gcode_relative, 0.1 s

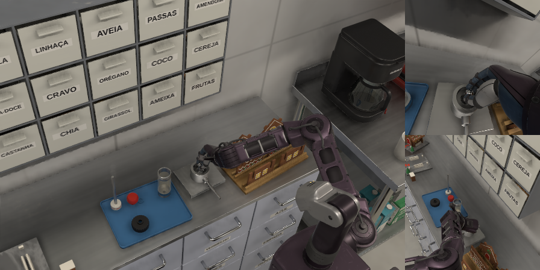R 599 -72 72, 18 30 -93, 87 -50 1, 12, tips 13 26 105, 20 51 105, 6 52 105, -9 36 47, -18 35 43. Base. Camera -207 556 1322, 54 -42 -73, -56 -83 6

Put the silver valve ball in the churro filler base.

G91 G1 X0.0 Y0.0 Z0.0 A0.0 B0.0 C0.0 S15.8
M100 (thumb) -0.2 -2.4 0.1
M100 (index) 0.7 2.3 0.0
M100 (middle) 0.0 2.1 -0.2
